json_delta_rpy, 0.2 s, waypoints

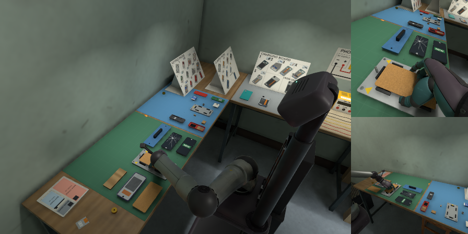R 520 47 28, 41 3 -91, 1 -100 -3, 47, tips 14 7 124, 15 92 126, 6 44 66, -10 42 59, -21 41 53. Base. Camera 46 741 1012, 36 -70 -62, -87 -49 5

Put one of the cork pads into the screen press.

{"arm": {"position": {"x": 0.0, "y": 0.1, "z": 0.2}, "grip": 0.50, "thumb": {"thumb_x": 0.0, "thumb_y": -2.2, "thumb_z": 0.0}, "index": {"index_x": 0.0, "index_y": 2.0, "index_z": 0.0}, "middle": {"middle_x": 0.0, "middle_y": -0.5, "middle_z": -0.7}, "ring": {"ring_x": -0.4, "ring_y": 0.4, "ring_z": -0.2}, "little": {"little_x": 0.8, "little_y": -0.4, "little_z": 0.3}}, "base": {"forward": 0.1, "left": 0.0, "turn_left": 0.0}}
